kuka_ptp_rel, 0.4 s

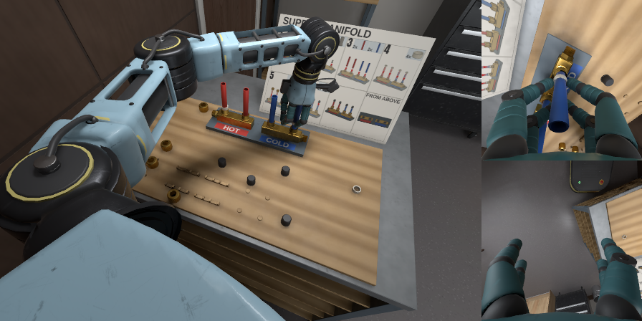R joints 150 54 -129 92 -58 102 120, 447 -320 360, 0 0 -100, 0 100 0, 112, tips 19 -66 131, 19 66 131, -19 66 131, -19 -66 131. L joints 83 43 -84 74 -97 95 -103, 553 287 108, -6 6 -100, -69 -72 0, 17, tips 19 14 130, 19 -19 130, -19 -7 131, -19 6 131. Torso joints 729. Base. Head 44 53. Camera 108 51 561, 43 42 -80, 69 -72 0

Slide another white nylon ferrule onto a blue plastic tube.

L: PTP_REL {A1 -0.61, A2 -0.14, A3 -0.21, A4 -0.23, A5 -0.27, A6 -0.74, A7 -0.04}
L: GRIP(2.2)
